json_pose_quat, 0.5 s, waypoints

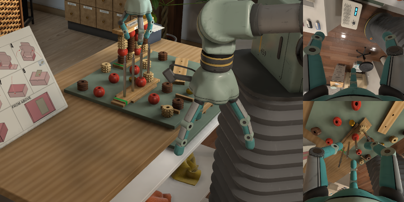R 397 -434 214, -1 0 -100, -87 49 1, 60, tips 0 -38 146, 33 19 147, -33 19 146. L 390 358 310, 0 0 -100, 0 -100 0, 142, tips 0 82 147, 71 -41 147, -71 -41 147. Base. Camera 677 1135 826, -19 -86 -48, -98 19 3
{"right": {"position": [0.397, -0.434, 0.214], "rotation": [0.003, 0.505, -0.863, -0.002], "gripper": 0.060, "thumb": [0.000, -0.038, 0.146], "index": [0.033, 0.019, 0.147], "middle": [-0.033, 0.019, 0.146]}, "left": {"position": [0.390, 0.358, 0.310], "rotation": [0.000, 1.000, 0.000, -0.001], "gripper": 0.142, "thumb": [0.000, 0.082, 0.147], "index": [0.071, -0.041, 0.147], "middle": [-0.071, -0.041, 0.147]}, "base": [0.000, 0.000, 0.000]}

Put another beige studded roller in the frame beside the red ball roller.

{"right": {"position": [0.462, -0.522, 0.205], "rotation": [0.027, 0.748, -0.663, -0.010]}, "left": {"position": [0.390, 0.357, 0.310]}}
